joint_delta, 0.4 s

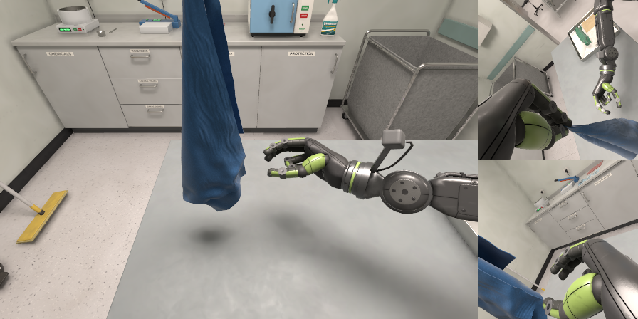R joints 103 64 -120 126 125 11 42, 445 -67 1029, -3 97 -23, 100 3 1, 34, tips 15 22 124, 24 71 125, 6 71 125, -10 40 66, -22 39 60. L joints 131 13 -65 48 117 -103 -29, 440 43 1369, 17 3 -99, -13 99 0, 0, tips 14 -42 125, 25 -47 125, 6 -48 126, -10 -43 56, -22 -42 51. Torso joints 369. Base. Head 0 42. Camera 106 -1 1344, 74 0 -67, 0 -100 0

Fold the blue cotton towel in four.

R554485434509563544455501t500501500i501499500m500500500r500500500l500500500 L502500495503490508513501t504470485i494513494m498515491r499501500l500500501 B500500500
